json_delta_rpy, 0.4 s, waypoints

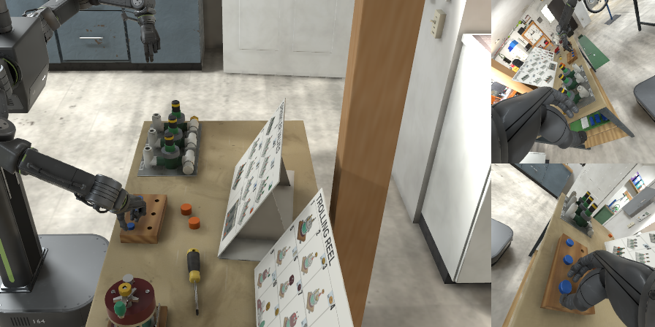R 470 -482 50, -1 0 -100, 41 91 0, 29, tips 13 18 105, 20 60 105, 5 60 105, -8 34 55, -18 33 50. L 443 280 203, 1 0 -100, -26 97 0, 31, tips 13 -17 105, 20 -61 105, 6 -61 105, -9 -34 55, -18 -32 50. Base. Camera 745 -1588 995, 3 82 -56, 100 -3 1

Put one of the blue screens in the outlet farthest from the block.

{"right": {"position": {"x": -0.4, "y": -0.1, "z": -7.9}, "grip": 0.06, "thumb": {"thumb_x": 0.1, "thumb_y": 7.4, "thumb_z": 0.1}, "index": {"index_x": 0.0, "index_y": -6.4, "index_z": 0.0}, "middle": {"middle_x": 0.0, "middle_y": -8.0, "middle_z": 0.0}, "ring": {"ring_x": -0.1, "ring_y": 0.1, "ring_z": -0.5}, "little": {"little_x": 0.3, "little_y": -0.1, "little_z": -0.1}}, "left": {"position": {"x": 0.0, "y": -0.2, "z": 0.0}, "thumb": {"thumb_x": 0.0, "thumb_y": 0.2, "thumb_z": 0.4}, "index": {"index_x": 0.0, "index_y": 0.6, "index_z": 0.0}, "middle": {"middle_x": 0.0, "middle_y": 0.0, "middle_z": -0.3}, "ring": {"ring_x": 0.0, "ring_y": -0.1, "ring_z": -0.7}, "little": {"little_x": 0.2, "little_y": 0.0, "little_z": 0.1}}, "base": {"forward": 0.1, "left": 0.1, "turn_left": 0.0}}
